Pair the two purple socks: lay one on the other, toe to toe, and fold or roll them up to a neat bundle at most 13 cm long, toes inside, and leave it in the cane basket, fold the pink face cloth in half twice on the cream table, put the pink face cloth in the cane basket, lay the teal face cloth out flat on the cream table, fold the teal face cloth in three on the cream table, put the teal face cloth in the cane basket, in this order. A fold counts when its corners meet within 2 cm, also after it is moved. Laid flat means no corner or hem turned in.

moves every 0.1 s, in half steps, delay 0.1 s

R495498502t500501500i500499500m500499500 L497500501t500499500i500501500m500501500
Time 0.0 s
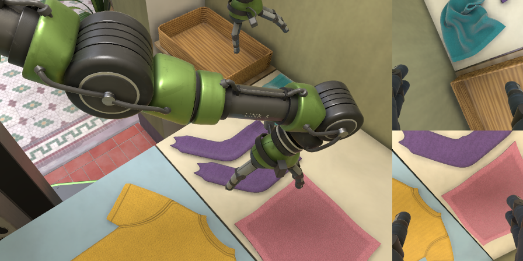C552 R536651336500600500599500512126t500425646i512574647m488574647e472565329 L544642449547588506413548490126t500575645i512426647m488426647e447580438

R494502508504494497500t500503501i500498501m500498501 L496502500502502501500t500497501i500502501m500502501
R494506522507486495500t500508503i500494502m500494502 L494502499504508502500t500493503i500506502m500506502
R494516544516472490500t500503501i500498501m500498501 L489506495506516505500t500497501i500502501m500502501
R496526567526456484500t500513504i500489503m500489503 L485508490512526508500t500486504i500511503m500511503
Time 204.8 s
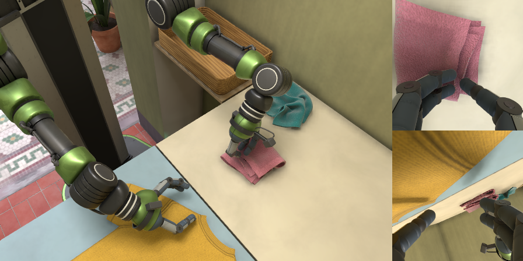C552 R493682338574553541471470591060t500461646i512538647m488538647e387619386 L530681376501600500424501435008t500513645i512488646m488488646e481615446

L514502507490504511500t500504500i500496500m500496500
L511506505493504510500t500506500i500493500m500493500
L509510504495502506500
L503514504
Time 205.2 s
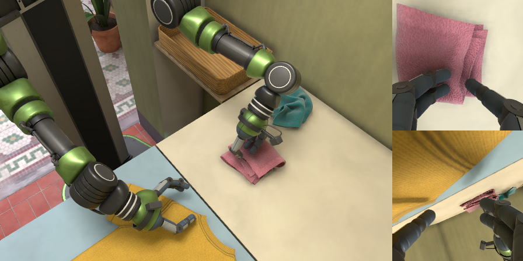C552 R493682338574553541471470591060t500461646i512538647m488538647e387619386 L533681376494600495423492437021t500520645i512482646m488482646e485613446

L501514503
L499512502
L499510502
L499508502
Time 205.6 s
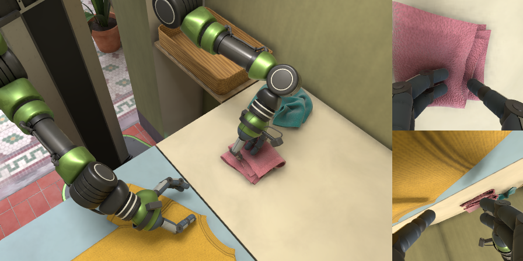C552 R493682338574553541471470591060t500461646i512538647m488538647e387619386 L533684377493600494423491437025t500521645i512479646m488479647e486613445

hold
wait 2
L501502503t500497500i500503500m500504500
L503502504t500496500i500504500
L505500504m500505500
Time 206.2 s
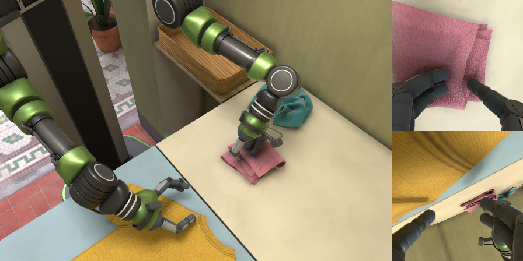C552 R493682338574553541471470591060t500461646i512538647m488538647e387619386 L533684377493600494423491437024t500521645i512480646m488480646e486613445

L505500504t500496500i500504500m500505500
L504500506t500496500i500504500m500505500
L505502507t500496500i500504500m500505500
L505502507t500496500i500504500m500505500
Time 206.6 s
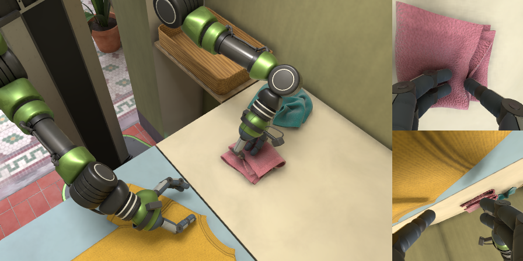C552 R493682338574553541471470591060t500461646i512538647m488538647e387619386 L534684377493600494423491437014t500516645i512485646m488485647e486613445

L505502504t500496500i500504500m500505500
L503502504t500496500i500504500m500505500
Lt500496500i500504500m500505500
Lt500496500i500504500m500505500
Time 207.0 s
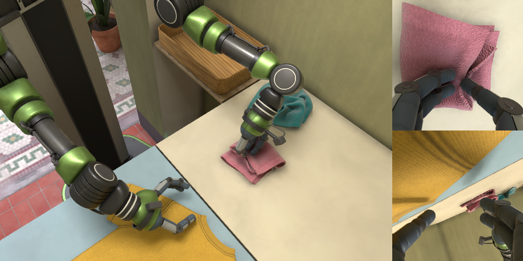C552 R493682338574553541471470591060t500461646i512538647m488538647e387619386 L535684378493600494423491437005t500512645i512489646m488491647e487613445

Lt500496500i500504500m500505500
Lt500496500i500504500m500505500
Lt500496500i500504500m500505500
L499502502t500496500i500504500
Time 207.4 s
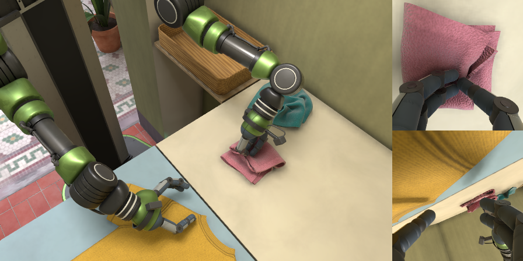C552 R493682338574553541471470591060t500461646i512538647m488538647e387619386 L535684378493600494423491437000t500508645i512493646m488496647e487613445

Lt500495500i500505500
Lt500494500i500505500
Lt500495498i500503499m500506498
Lt500490495i500508497m500510496
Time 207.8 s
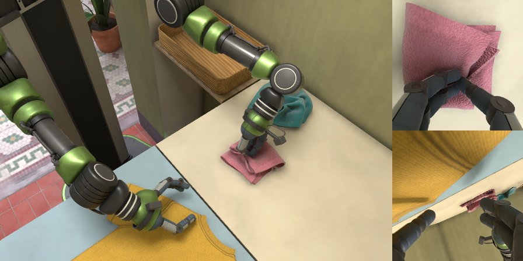C552 R493682338574553541471470591060t500461646i512538647m488538647e387619386 L536684378493600494423491437000t500506647i512496647m488496648e487613445

Lt500485492i500512494m500514493
Lt500485492
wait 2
L497498501
L497494501
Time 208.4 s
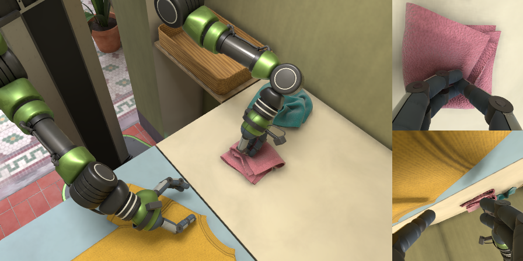C552 R493682338574553541471470591060t500461646i512538647m488538647e387619386 L536684378493600494423491437000t500503645i512498647m488498647e487613445

L495488497
L493484496
L488488492501496498500
L483494489504494497500
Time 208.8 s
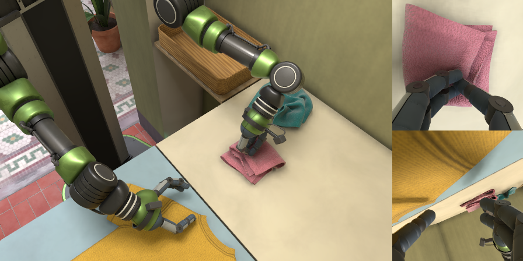C552 R493682338574553541471470591060t500461646i512538647m488538647e387619386 L535682378493600494423491437000t500503645i512498647m488498647e486613446

L480500486504490495500
L478502485505490494500
L482502487505490494500
L485502490504492495500
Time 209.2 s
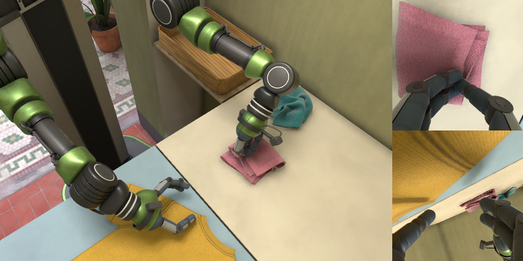C552 R493682338574553541471470591060t500461646i512538647m488538647e387619386 L532682376496600497426494433000t500503645i512498647m488499647e484614446

L490502493
hold
hold
hold
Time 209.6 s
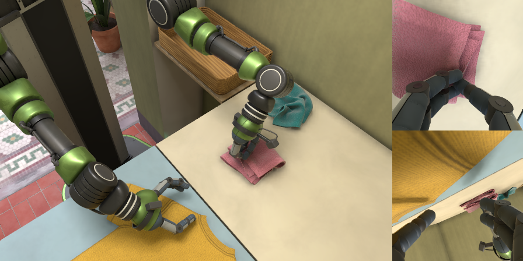C552 R493682338574553541471470591060t500461646i512538647m488538647e387619386 L530682374498600499428497430000t500503645i512498647m488499647e482614446

hold
hold
Lt500502500i500498500m500497499
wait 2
Lt500497499i500503499m500502499
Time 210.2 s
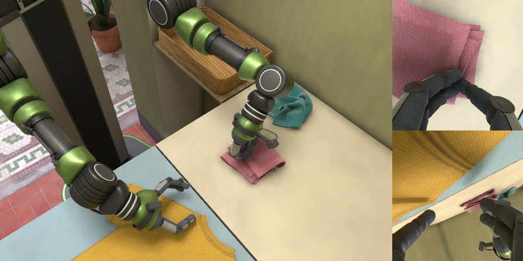C552 R493682338574553541471470591060t500461646i512538647m488538647e387619386 L530682374498600498428497430000t500505645i512496647m488496647e482614446

Lt500498499i500502499
hold
Lt500499500m500501500
hold
hold
Li500501500
Lt500499500
hold
Lt500500499i500501500
Lt500500499m500501500
hold
Lt500499500i500501499m500501499
Li500501499
Lm500501499
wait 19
L504494502502502496500m500501500
L508490502503504495500t500501500i500499500m500499500
L511490501505506494500t500508500i500492500m500492500
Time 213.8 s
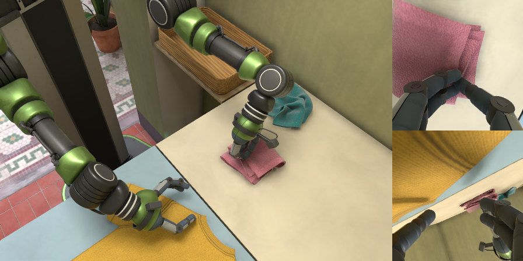C552 R493682338574553541471470591060t500461646i512538647m488538647e387619386 L531681374499600499428498431000t500505645i512496647m488496647e482614446

L511494501505506494500t500504500i500496500m500496500
L511496501506506492500t500511500i500489500m500489500
L513500502506508492500t500503500i500497500m500497500
L513502502505508494500t500511500i500489500m500489500
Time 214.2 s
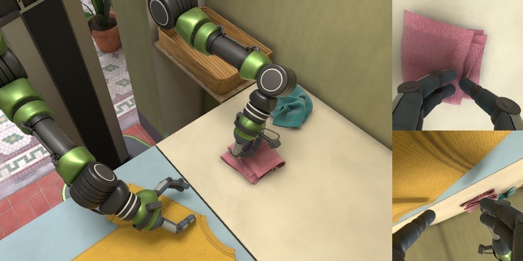C552 R493682338574553541471470591060t500461646i512538647m488538647e387619386 L533680374503600502425504434006t500512645i512489647m488489647e483614444

L511504501505506494500t500503500i500497500m500497500
L508506502504504495500t500508500i500492500m500492500
L504508500503504495500t500505500
L502514501i500495500m500495500
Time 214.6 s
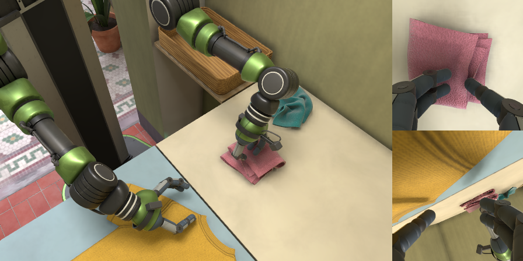C552 R493682338574553541471470591060t500461646i512538647m488538647e387619386 L535681374506600505423508437020t500519646i512482647m488482647e484613443

L500518500
L499520502500500500500
L500518500
L499516502
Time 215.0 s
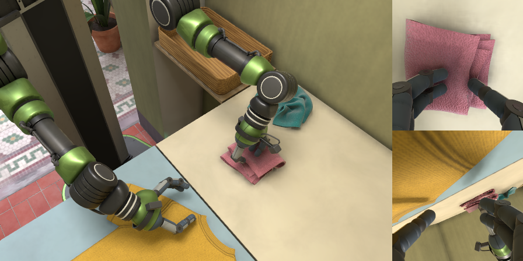C552 R493682338574553541471470591060t500461646i512538647m488538647e387619386 L535683374507600506423509437027t500523646i512479647m488479647e484613442

L499512502
L501506503501500498500t500495498i500504499m500504499
L501504503502500496500t500490497i500508498m500508498
L503502504504500495500t500487495i500510497m500510497
